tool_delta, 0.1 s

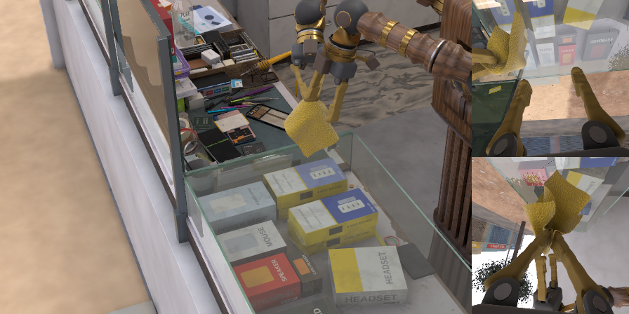R 125 992 1524, -4 60 -80, 100 1 -5, 2. L 140 946 1411, -27 96 -9, 47 5 -88, 70. Camera 1365, -3 61 79, 100 5 0

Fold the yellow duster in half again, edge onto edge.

R497495483490522491498 L507533499511490514500
